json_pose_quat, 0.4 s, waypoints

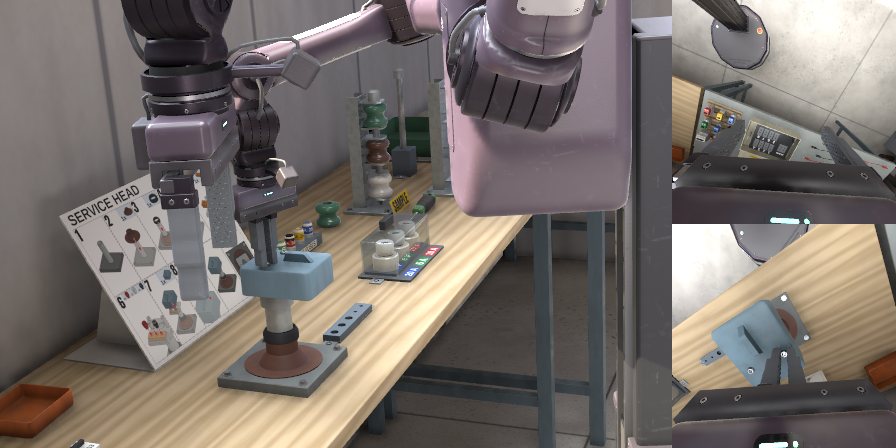R 433 -357 1029, 0 0 -100, 70 72 0, 9. L 330 439 1307, 0 0 -100, 0 100 0, 110. Base. Camera 132 1265 1590, 11 -95 -30, -99 -9 -8
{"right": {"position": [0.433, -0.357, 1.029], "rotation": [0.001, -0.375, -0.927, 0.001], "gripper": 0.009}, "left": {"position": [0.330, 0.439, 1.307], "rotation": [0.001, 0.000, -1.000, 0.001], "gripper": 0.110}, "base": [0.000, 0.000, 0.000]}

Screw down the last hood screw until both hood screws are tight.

{"right": {"gripper": 0.024}}
